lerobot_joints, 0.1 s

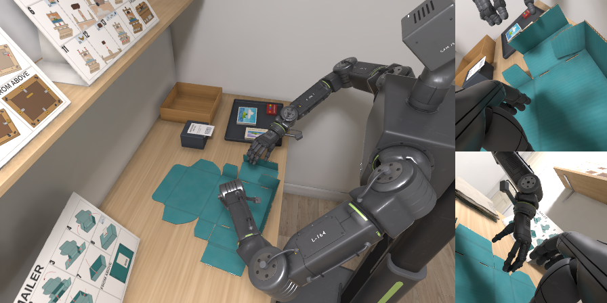R joints 51 61 -87 112 -51 11 105, 432 -97 970, 19 44 -88, 33 81 48, 74, tips 13 -4 104, 18 82 105, 3 83 105, -11 83 102, -23 82 89. L joints 45 39 -72 97 66 -46 -20, 466 69 895, 0 0 -100, -36 93 0, 81, tips 12 10 103, 18 -89 104, 4 -89 106, -11 -90 102, -24 -88 86. Torso joints 849. Base. Camera 252 688 1763, 27 -68 -69, -93 -38 1
{"right_j1.pos": 50.8, "right_j2.pos": 60.9, "right_j3.pos": -87.1, "right_j4.pos": 111.7, "right_j5.pos": -50.5, "right_j6.pos": 10.6, "right_j7.pos": 105.0, "right_grip.pos": 92, "right_thumb_x.pos": 12.8, "right_thumb_y.pos": -3.9, "right_thumb_z.pos": 104.3, "right_index_x.pos": 17.7, "right_index_y.pos": 82.2, "right_index_z.pos": 105.1, "right_middle_x.pos": 3.5, "right_middle_y.pos": 83.0, "right_middle_z.pos": 105.2, "right_ring_x.pos": -10.6, "right_ring_y.pos": 82.8, "right_ring_z.pos": 102.0, "right_little_x.pos": -23.3, "right_little_y.pos": 81.8, "right_little_z.pos": 89.0, "left_j1.pos": 44.5, "left_j2.pos": 39.2, "left_j3.pos": -72.1, "left_j4.pos": 96.7, "left_j5.pos": 66.2, "left_j6.pos": -46.0, "left_j7.pos": -19.8, "left_grip.pos": 100, "left_thumb_x.pos": 11.8, "left_thumb_y.pos": 10.0, "left_thumb_z.pos": 103.3, "left_index_x.pos": 17.7, "left_index_y.pos": -89.0, "left_index_z.pos": 104.2, "left_middle_x.pos": 3.6, "left_middle_y.pos": -88.6, "left_middle_z.pos": 106.1, "left_ring_x.pos": -10.5, "left_ring_y.pos": -90.1, "left_ring_z.pos": 102.1, "left_little_x.pos": -23.7, "left_little_y.pos": -87.9, "left_little_z.pos": 85.7, "t1.pos": 848.6, "forward.pos": 0.0, "left.pos": 0.0, "turn_left.pos": 0.0}

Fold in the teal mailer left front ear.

{"right_j1.pos": 86.7, "right_j2.pos": 50.3, "right_j3.pos": -126.9, "right_j4.pos": 113.6, "right_j5.pos": -67.8, "right_j6.pos": 0.0, "right_j7.pos": 137.3, "right_grip.pos": 92, "right_thumb_x.pos": 12.4, "right_thumb_y.pos": -4.4, "right_thumb_z.pos": 104.2, "right_index_x.pos": 17.7, "right_index_y.pos": 82.1, "right_index_z.pos": 104.6, "right_middle_x.pos": 3.6, "right_middle_y.pos": 82.4, "right_middle_z.pos": 105.3, "right_ring_x.pos": -10.6, "right_ring_y.pos": 82.9, "right_ring_z.pos": 102.0, "right_little_x.pos": -23.1, "right_little_y.pos": 83.5, "right_little_z.pos": 87.9, "left_j1.pos": 40.0, "left_j2.pos": 47.6, "left_j3.pos": -69.1, "left_j4.pos": 111.8, "left_j5.pos": 52.9, "left_j6.pos": -48.4, "left_j7.pos": 1.3, "left_grip.pos": 100, "left_thumb_x.pos": 12.1, "left_thumb_y.pos": 10.0, "left_thumb_z.pos": 103.5, "left_index_x.pos": 17.7, "left_index_y.pos": -89.0, "left_index_z.pos": 104.2, "left_middle_x.pos": 3.1, "left_middle_y.pos": -89.9, "left_middle_z.pos": 104.8, "left_ring_x.pos": -10.5, "left_ring_y.pos": -90.1, "left_ring_z.pos": 102.1, "left_little_x.pos": -23.7, "left_little_y.pos": -87.9, "left_little_z.pos": 85.7, "t1.pos": 848.3, "forward.pos": 0.0, "left.pos": -0.1, "turn_left.pos": 0.0}
